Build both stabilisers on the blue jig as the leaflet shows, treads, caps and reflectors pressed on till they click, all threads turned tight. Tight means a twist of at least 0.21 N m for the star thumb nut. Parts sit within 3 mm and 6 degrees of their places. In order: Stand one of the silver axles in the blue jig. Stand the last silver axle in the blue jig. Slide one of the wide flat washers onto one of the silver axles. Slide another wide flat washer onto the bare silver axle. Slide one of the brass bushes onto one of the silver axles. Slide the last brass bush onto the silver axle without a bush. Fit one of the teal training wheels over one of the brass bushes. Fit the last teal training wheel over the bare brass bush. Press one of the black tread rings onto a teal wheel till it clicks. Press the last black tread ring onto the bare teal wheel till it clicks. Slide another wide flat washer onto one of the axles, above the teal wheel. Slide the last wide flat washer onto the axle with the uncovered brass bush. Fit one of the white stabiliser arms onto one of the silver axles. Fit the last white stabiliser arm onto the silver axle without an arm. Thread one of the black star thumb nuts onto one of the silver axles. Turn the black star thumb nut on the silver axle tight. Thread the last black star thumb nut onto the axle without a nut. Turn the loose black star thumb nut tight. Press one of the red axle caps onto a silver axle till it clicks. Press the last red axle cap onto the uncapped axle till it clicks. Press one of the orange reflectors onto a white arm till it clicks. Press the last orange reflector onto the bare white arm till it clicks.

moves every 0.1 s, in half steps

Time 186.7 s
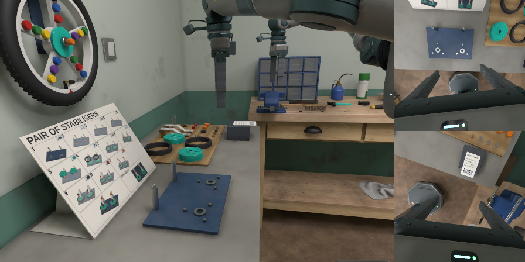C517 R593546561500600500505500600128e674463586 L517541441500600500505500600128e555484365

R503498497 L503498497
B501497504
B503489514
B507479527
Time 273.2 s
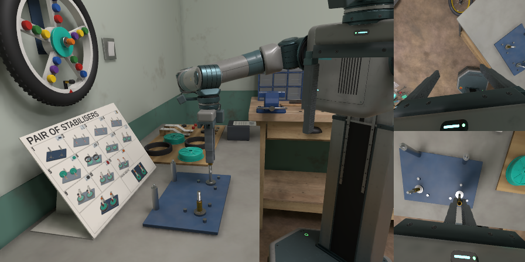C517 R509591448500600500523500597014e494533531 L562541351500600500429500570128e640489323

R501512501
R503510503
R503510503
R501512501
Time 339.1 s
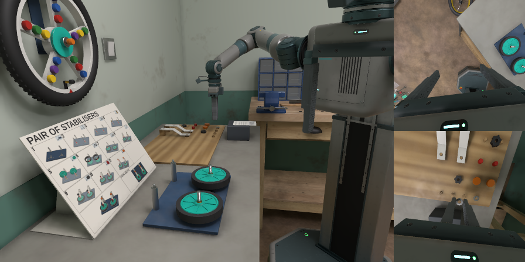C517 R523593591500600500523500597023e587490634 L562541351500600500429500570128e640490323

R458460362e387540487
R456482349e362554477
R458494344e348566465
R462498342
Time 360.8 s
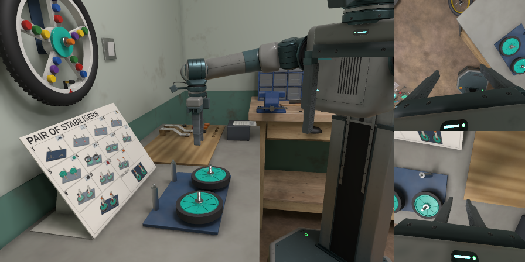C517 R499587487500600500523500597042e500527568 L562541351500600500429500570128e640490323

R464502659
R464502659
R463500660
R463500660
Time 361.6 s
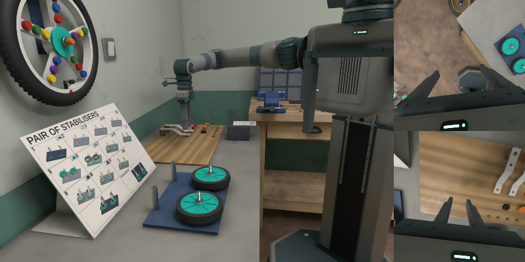C517 R486588542500600500522500598042e530515612 L561541351500600500429500570128e640490323

R464500659
R464502659
R465510655
R468522643
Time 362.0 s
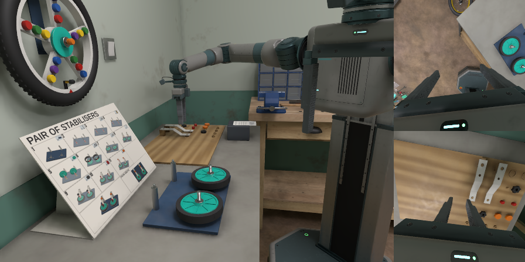C517 R480589565500600500521500598042e543509621 L561541351500600500429500570128e640490323

R475538615e529492518
R483548582
R491544543
R497534519
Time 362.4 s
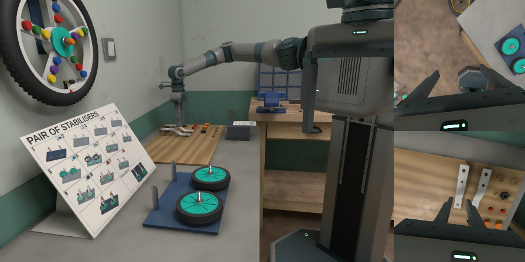C517 R476597582500600500521500598042e547507624 L561541351500600500429500570128e640490323

R502520504
hold
hold
hold
hold
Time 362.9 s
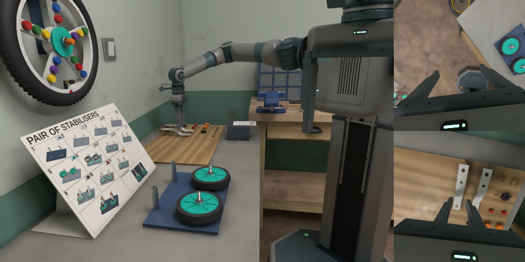C517 R476599582500600500521500598042e547508624 L561541351500600500429500570128e640490323

hold
R503496497
hold
R503496497
R503496497
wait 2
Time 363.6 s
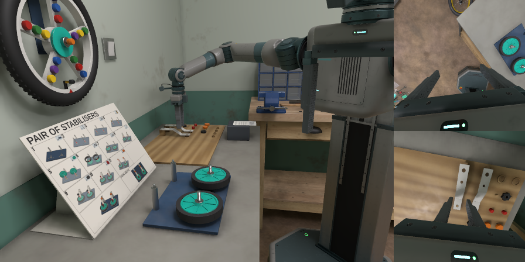C517 R476599582500600500521500598042e547508623 L561541351500600500429500570128e640490323

hold
R501512499500502500500
R500528497500504500500
R500542497
R501546499
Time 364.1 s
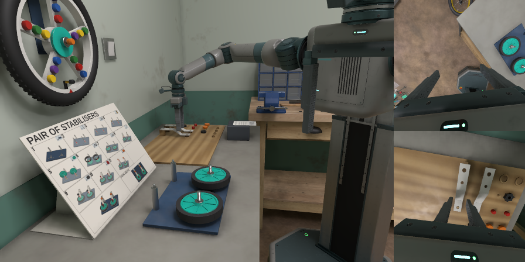C517 R476603581500600500523500597042e546509623 L561541351500600500429500570128e640490323

R504544498
R504536498
R503520500
R503508500
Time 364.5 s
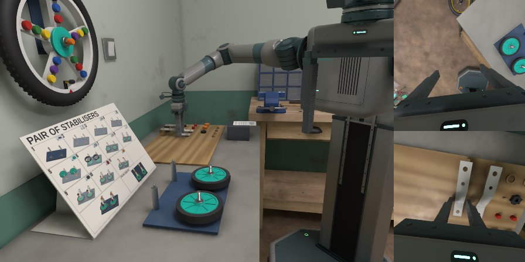C517 R476610581500600500523500597042e544510622 L561541351500600500429500570128e640490323

hold
hold
R503498500500500500460
R503498500500500500460
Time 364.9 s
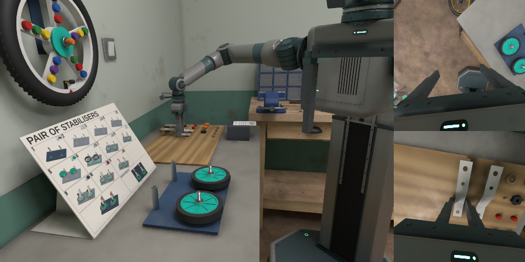C517 R476610581500600500523500597028e544510622 L561541351500600500429500570128e640490323

R503498500500500500463
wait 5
R501474499
R501448499
R502408486
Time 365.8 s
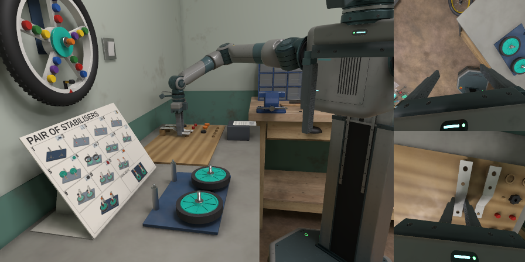C517 R476607581500600500523500597028e545509622 L561541351500600500429500570128e640490323

R505386467
R509392427
R512416392
R511448362
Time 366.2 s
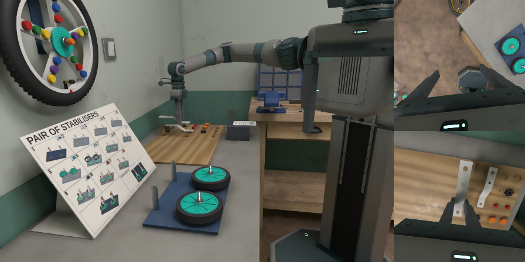C517 R477590571500600500523500597028e544508622 L562541351500600500429500570128e640490323

R512472349
R515486343e415538439
R516490342e412534431
R518490343e408534417
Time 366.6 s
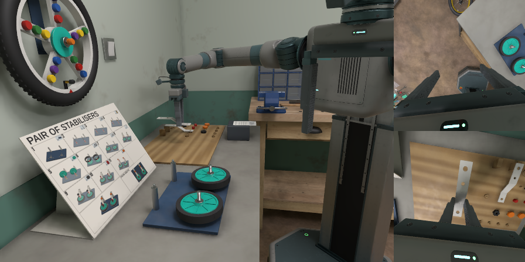C517 R479587545500600501523499597028e531515612 L561541351500600500429500570128e640489323

R518492343e408536408
R516492342e407534397
R515494343e411532390
R515492343e415526383
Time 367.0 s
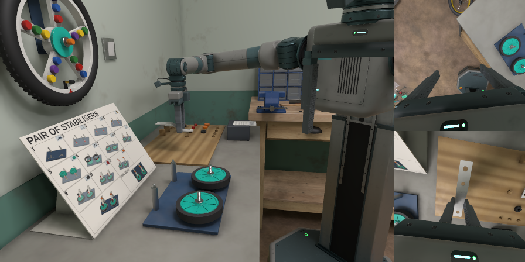C517 R481586518500600501523499597028e515520596 L561541351500600500429500570128e640489323

R515492343
R515492343
R518492343
R518492343
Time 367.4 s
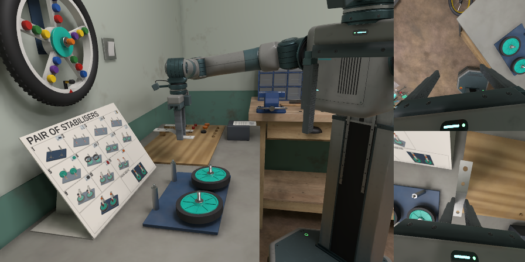C517 R483585491501600501523499597028e502524574 L561541351500600500429500570128e640490323

R515492343
R515492343
R516492345e470508349
R516492345e478500348
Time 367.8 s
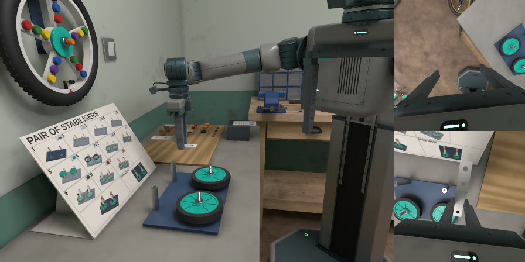C517 R486585464501600501523499597028e494527548 L561541351500600500429500570128e640489323

R516492345
R516492345
R516492345
R513496345
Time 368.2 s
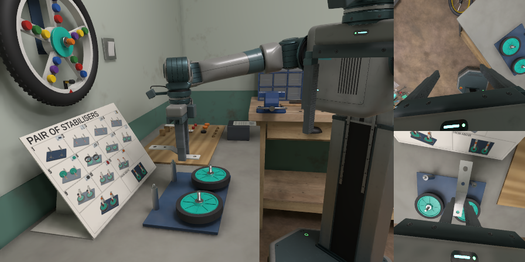C517 R488584437501600501523499597028e493527521 L562541351500600500429500570128e640489323

R514502348
R512518365e531500364
R510534388e534510388
R506542427e526516429
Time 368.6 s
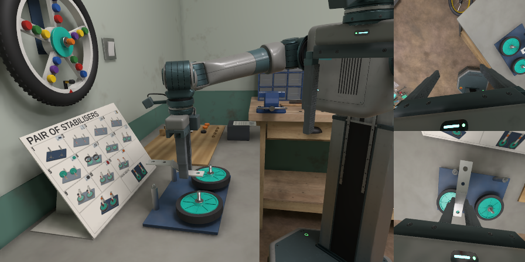C517 R490586413501600501523498597028e498527497 L562541350500600500429500570128e641489323

R502542464496500502500e515520465
R500528492
hold
hold
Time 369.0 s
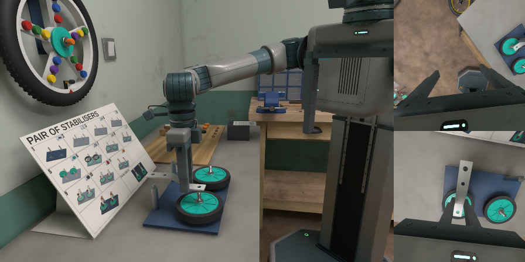C517 R490592408500600500523500597028e500529493 L562541351500600500429500570128e640489323

hold
hold
hold
hold
R500498506
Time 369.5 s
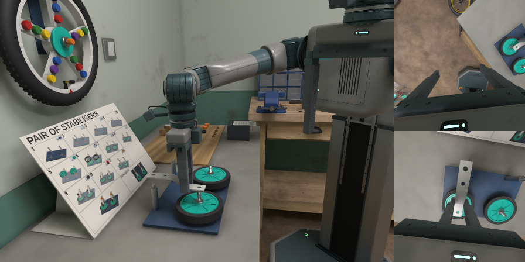C517 R490592408500600500523500597028e500529493 L562541350500600500429500570128e641489323

hold
R500498506
hold
hold
R500500503
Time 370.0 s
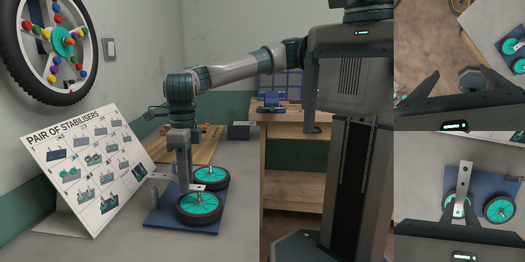C517 R490592408500600500523500597028e499529494 L562541351500600500429500570128e641489323

R501504501
R500508500
R501510501
R500512503
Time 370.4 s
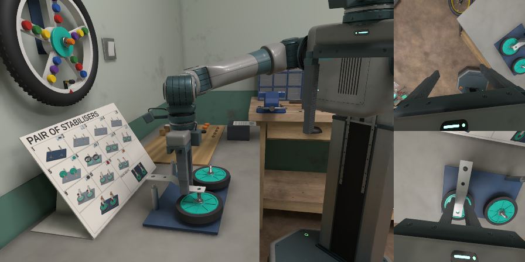C517 R490594408500600500523500597028e500530493 L562541350500600500429500570128e641489323

R500512503
R500512503
R500510503
R501512501
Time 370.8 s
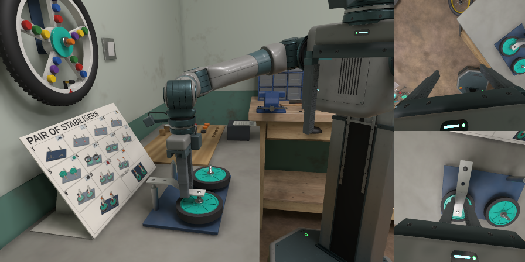C517 R490596408500600500523500597028e500532493 L562541351500600500429500570128e641489323

R500512503
R500512503
R502510504
R503510503
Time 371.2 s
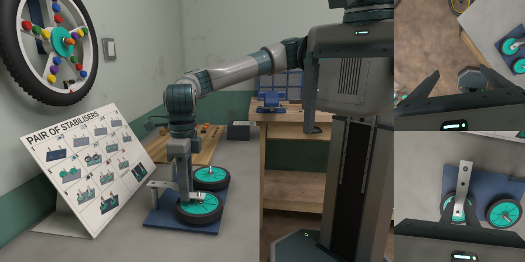C517 R490599408500600500523500597028e500533493 L562541350500600500429500570128e641489323

R501510501
R501512501
R500512503
R500508503
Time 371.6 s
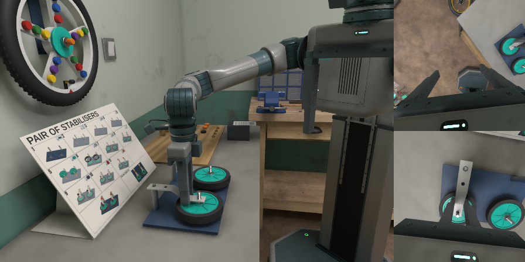C517 R490601408500600500523500597028e501534493 L562541350500600500429500570128e641489323

hold
R500498503500500500500
hold
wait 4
R503498503
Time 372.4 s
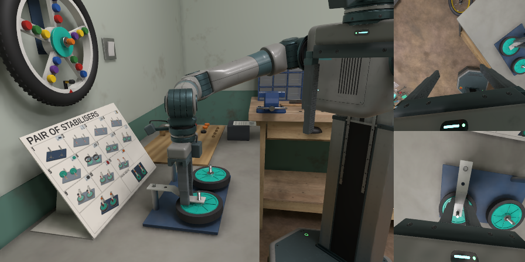C517 R490601408500600500523500597028e501534493 L562541351500600500429500570128e640489323

hold
R503498503500500500512
hold
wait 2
R500492503
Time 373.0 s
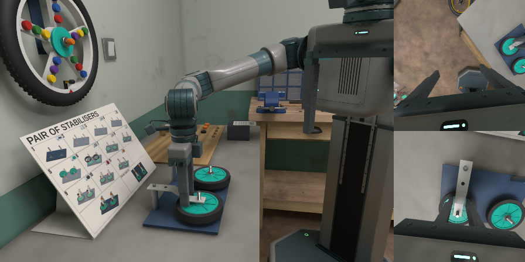C517 R490601408500600500523500597040e501534493 L562541351500600500429500570128e641489323

R500472503
R500448506
R499420528
R499408558
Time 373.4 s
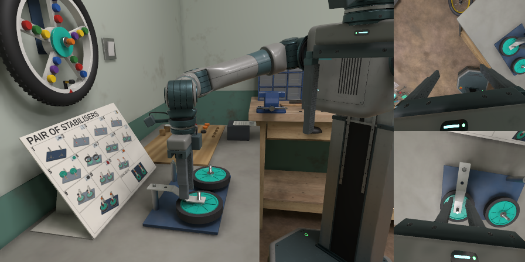C517 R490594409500600500523500597040e499531494 L562541350500600500429500570128e641489323

R495426601
R494454635501500499503e468486625
R492484658501500499500e472496647
R491496665
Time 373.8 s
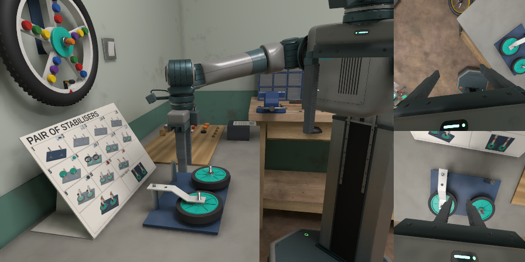C517 R489585425499600500523501597043e494527514 L562541351500600500429500570128e640489323

R493502666
R493502666
R494502667
R493504669
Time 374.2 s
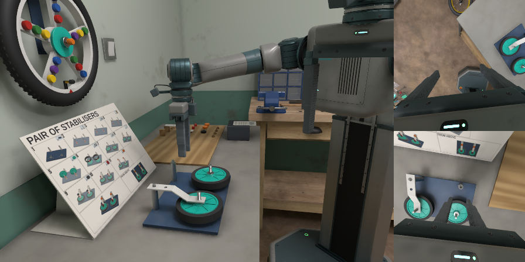C517 R487585456499600499523501597043e493528541 L562541351500600500429500570128e641490323

R493504669
R493504666e540484655
R493504666
R494502665
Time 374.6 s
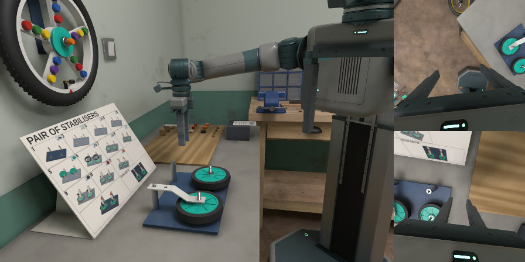C517 R486586481499600499523501597043e500526569 L562541351500600500429500570128e640489323

R494502665
R494502665
R493500663
R494500662
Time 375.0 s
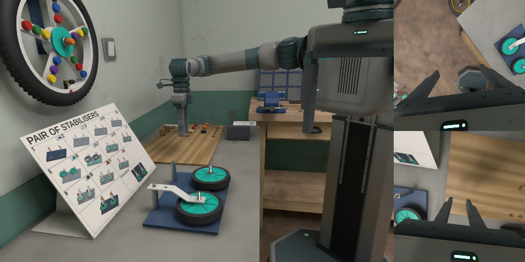C517 R484587513500600500523500597043e513522593 L561541351500600500429500570128e640489323

R494500662
R494500662
R493500663
R493500663
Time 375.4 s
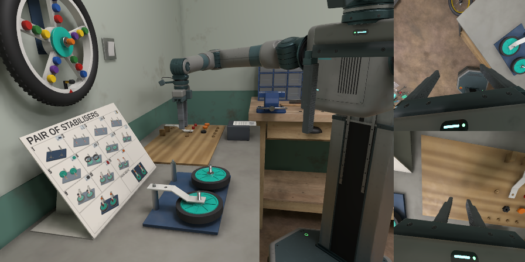C517 R483587541500600500523500597043e530515612 L561541351500600500429500570128e640489323

R494500662
R494500662
R494502662e583464551
R494504662e574472540
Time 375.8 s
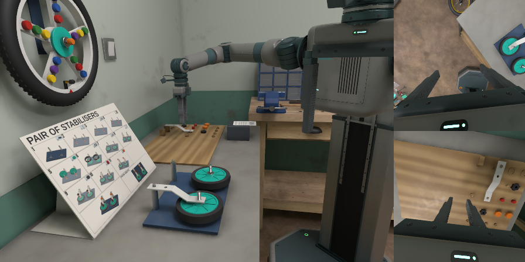C517 R482588565500600500523500597043e546507623 L561541351500600500429500570128e640490323

R494514656
R495526646
R497542613
R498550577
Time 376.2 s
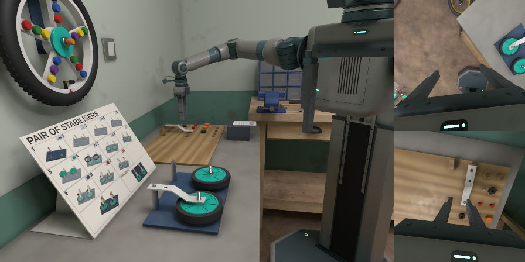C517 R480592593500600499523501597043e555503627 L561541351500600500429500570128e640490323

R501546541
R501534517
R502518504
hold
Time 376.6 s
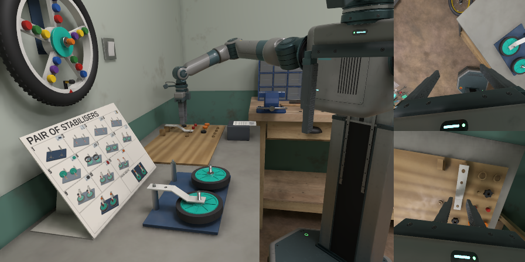C517 R480599599500600500523500597043e555503627 L561541351500600500429500570128e640490323

hold
R503498500
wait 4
R503496497
hold
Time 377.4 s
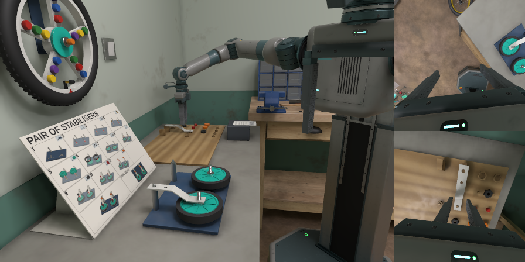C517 R480599599500600500523500597043e555503627 L561541351500600500429500570128e640490323

hold
hold
R504512498
R506528497
R506542497
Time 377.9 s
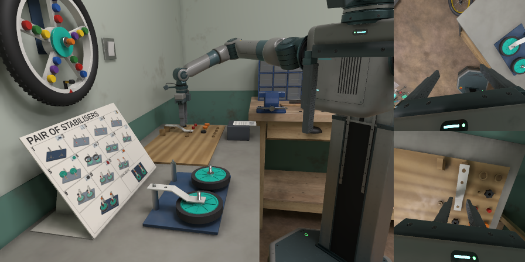C517 R480601598500600500523500597043e555504627 L561541351500600500429500570128e640490323

R504546498
R503542500
R503536500
hold
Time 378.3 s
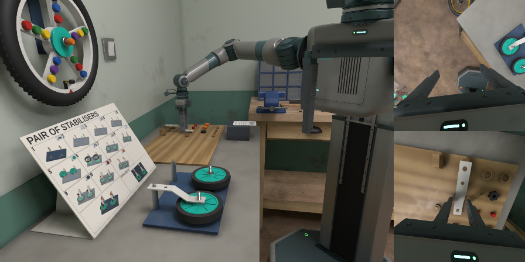C517 R480609598500600500523500597043e552505626 L561541351500600500429500570128e640490323

R501508499
hold
hold
R503498500500500500460
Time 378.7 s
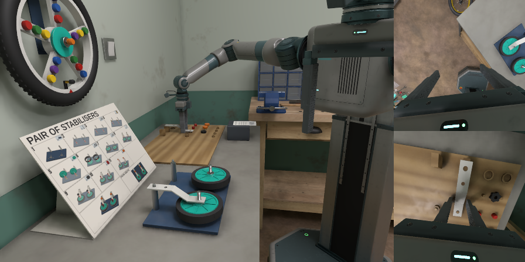C517 R480610598500600500523500597043e552505626 L561541351500600500429500570128e640490323

R503498500500500500460
R503496500500500500460
R503496500500500500490
R503496500500500500490
R503496500500500500490
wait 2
R501474499
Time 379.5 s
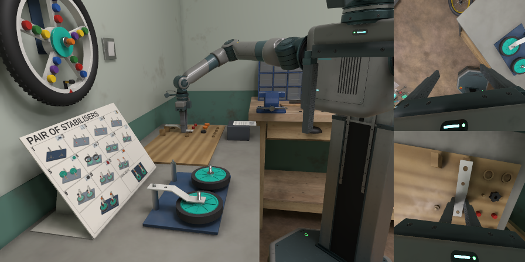C517 R480610598500600500523500597028e552505626 L561541351500600500429500570128e640490323

R501446496
R503408484
R507384463e523490510
R513392426e506502503
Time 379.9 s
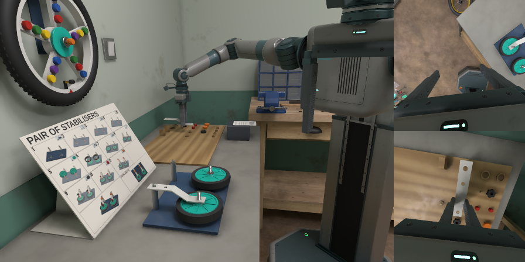C517 R481598596500600500523500597028e555503627 L561541351500600500429500570128e640490323

R517416389
R520450362
R522472347
R522486342
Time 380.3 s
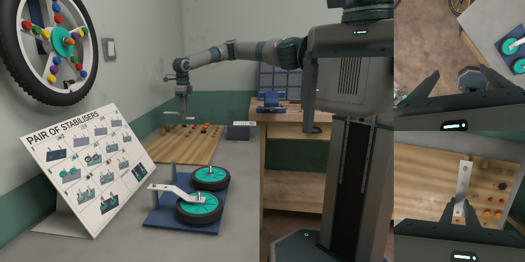C517 R483587575500600501523499597028e550505625 L561541351500600500429500570128e640490323

R526490340
R525492342
R523492340
R523492340
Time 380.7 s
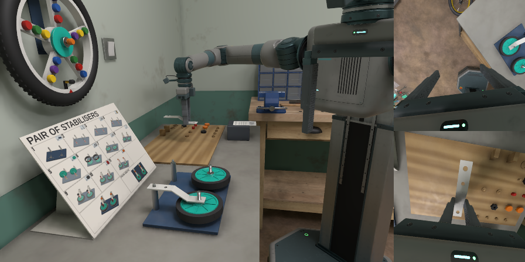C517 R487586551500600501523499597028e536512617 L561541351500600500429500570128e640490323

R523492340e396544409
R525492342e397538399
R525490342
R525490342
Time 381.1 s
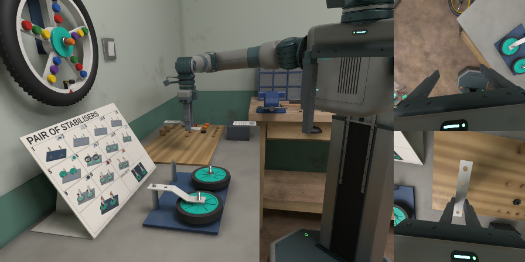C517 R490585520500600501523499597028e519519600 L561541351500600500429500570128e640489323

R525492342
R525492342
R525492342e423524352
R525492342
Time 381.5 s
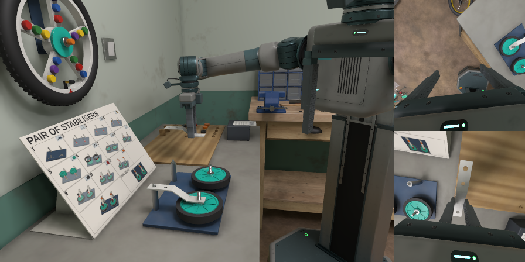C517 R494584493501600501523499597028e504525577 L561541351500600500429500570128e640489323

R525492342499500501500
R525496342
R523500346
R521516360
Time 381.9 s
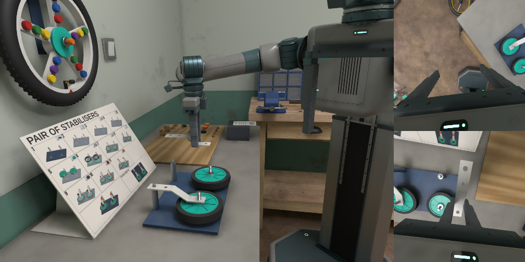C517 R498584466500600501523499597028e495528550 L562541351500600500429500570128e640490323

R518532382
R513542423
R508542461
R502528489
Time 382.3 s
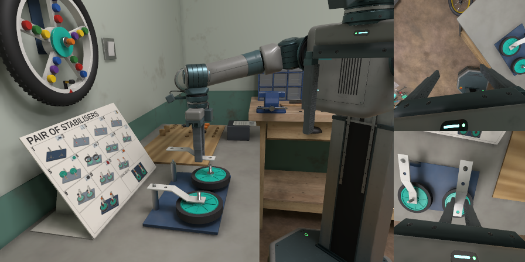C517 R500590450500600501523499597028e494533534 L562541350500600500429500570128e640490323

R500514500
hold
hold
hold
